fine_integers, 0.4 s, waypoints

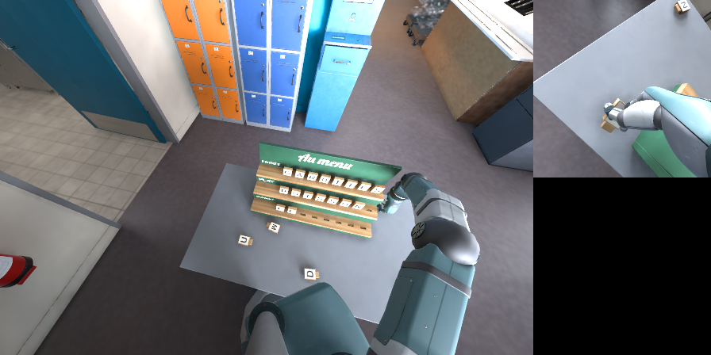R 618 388 33, 30 52 -80, -40 -69 -60, 0, tips 53 58 112, 20 42 64, 5 52 119. Base. Head 70 58. Camera -36 238 828, 18 50 -84, 94 -34 0
61775,38844,3263,-24237,6479,-2174,0,5290,5848,11183,2049,4206,6384,452,5246,11923,0,0,0,12198,10053

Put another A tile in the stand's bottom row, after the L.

61773,38841,3263,-24238,6480,-2174,26,4765,6071,11239,2050,4280,6313,465,4956,11883,12,0,-1,12181,10053
